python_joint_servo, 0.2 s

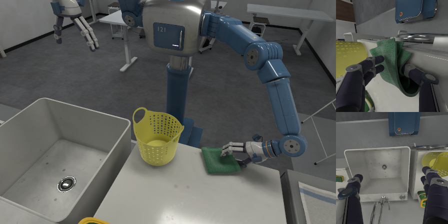R joints 161 0 84 0 -76 -90, 547 -225 392, 0 0 -100, 0 100 0, 126, tips 0 -75 146, 12 74 147, -12 74 147. L joints 95 36 43 33 -83 -141, 569 390 32, -3 -72 -69, 3 69 -72, 32, tips 0 24 145, 12 -25 147, -12 -25 147. Torso joints 774. Camera 1067 277 650, -72 -21 -66, -31 95 4
right.servo_j([2.810, 0.000, 1.474, 0.000, -1.320, -1.571])
right.gripper.move(0.126)
right.move_thumb(0.000, -0.075, 0.146)
right.move_index(0.012, 0.074, 0.147)
right.move_middle(-0.012, 0.074, 0.147)
left.servo_j([1.665, 0.621, 0.758, 0.573, -1.451, -2.462])
left.gripper.move(0.032)
left.move_thumb(0.000, 0.024, 0.145)
left.move_index(0.012, -0.025, 0.147)
left.move_middle(-0.012, -0.025, 0.147)
torso.move(0.774)

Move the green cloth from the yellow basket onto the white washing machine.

right.servo_j([2.807, -0.002, 1.470, 0.001, -1.321, -1.570])
left.servo_j([1.656, 0.619, 0.748, 0.577, -1.456, -2.461])
left.gripper.move(0.040)
left.move_thumb(0.000, 0.031, 0.146)
left.move_index(0.012, -0.027, 0.147)
left.move_middle(-0.012, -0.027, 0.147)
